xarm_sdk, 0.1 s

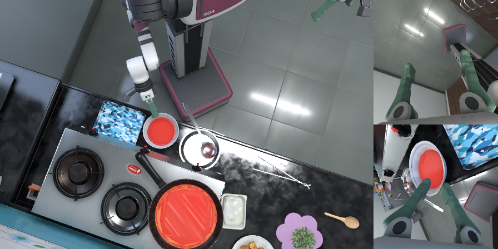R 235 -332 90, 66 -8 -75, -75 9 -66, 24. L 270 288 437, 0 0 -100, 0 -100 0, 100. Camera 498 -311 1201, -14 7 -99, 44 90 0
right.set_servo_cartesian([234.8, -332.4, 90.1, -138.7, 0.0, -96.6])
right.set_gripper_position(205)
left.set_servo_cartesian([270.3, 287.5, 436.9, 180.0, 0.0, 0.0])
left.set_gripper_position(850)

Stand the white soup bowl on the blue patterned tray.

right.set_servo_cartesian([236.6, -333.3, 80.1, -138.7, 0.0, -96.6])
left.set_servo_cartesian([270.8, 287.3, 437.0, 180.0, 0.0, 0.0])
